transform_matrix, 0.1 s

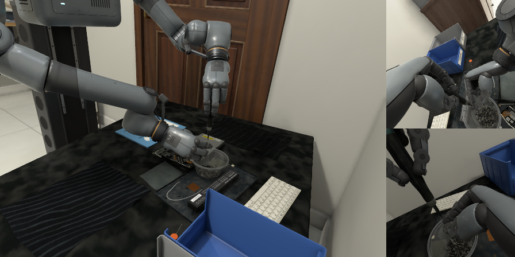R 576 65 603, 30 81 -49, 94 -35 0, 0, tips 17 38 123, 24 50 125, 6 44 71, -13 40 63. L 571 71 723, 6 1 -100, -55 83 -3, 7, tips 17 -34 123, 24 -57 124, 6 -59 124, -14 -43 56. Base. Camera 883 -468 960, -50 74 -44, 81 59 7
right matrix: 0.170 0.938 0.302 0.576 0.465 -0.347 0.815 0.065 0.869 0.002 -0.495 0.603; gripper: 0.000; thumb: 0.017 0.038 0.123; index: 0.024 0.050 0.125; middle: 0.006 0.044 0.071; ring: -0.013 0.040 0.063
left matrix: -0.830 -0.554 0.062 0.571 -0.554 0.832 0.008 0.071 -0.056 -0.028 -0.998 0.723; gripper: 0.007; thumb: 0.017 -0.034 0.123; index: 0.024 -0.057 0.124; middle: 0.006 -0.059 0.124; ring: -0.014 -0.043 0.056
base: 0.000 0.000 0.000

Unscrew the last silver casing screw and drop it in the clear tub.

right matrix: 0.170 0.938 0.302 0.575 0.465 -0.347 0.815 0.065 0.869 0.002 -0.495 0.603; thumb: 0.018 0.041 0.122; index: 0.024 0.047 0.124; middle: 0.006 0.044 0.072; ring: -0.013 0.040 0.064
left matrix: -0.831 -0.553 0.062 0.571 -0.554 0.832 0.008 0.071 -0.056 -0.028 -0.998 0.723; gripper: 0.000; thumb: 0.022 -0.069 0.106; index: 0.023 -0.039 0.116; middle: 0.006 -0.039 0.112; ring: -0.013 -0.042 0.057
